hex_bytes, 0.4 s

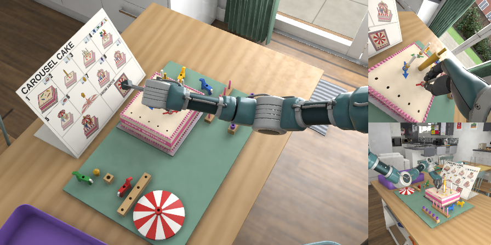R -51 1018 768, 2 100 2, 35 -2 93, 4, tips 15 37 124, 24 53 126, 6 58 126, -10 43 56, -22 42 51. Base. Camera 1143, 0 82 57, 100 0 0

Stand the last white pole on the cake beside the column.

8007FF859800800800FFF80080080080080080080380D800800800800800800800800800800
